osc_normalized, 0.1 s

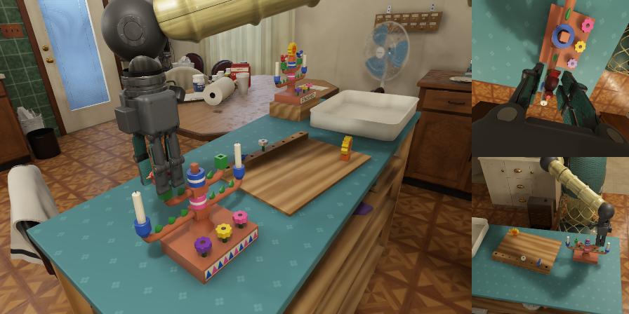R 865 86 194, 0 0 -100, -99 16 0, 35. Camera 503 370 436, 52 -73 -44, -83 -56 -5

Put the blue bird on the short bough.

[-0.001, 0.000, 0.026, 0.000, 0.000, 0.000, 0.37]
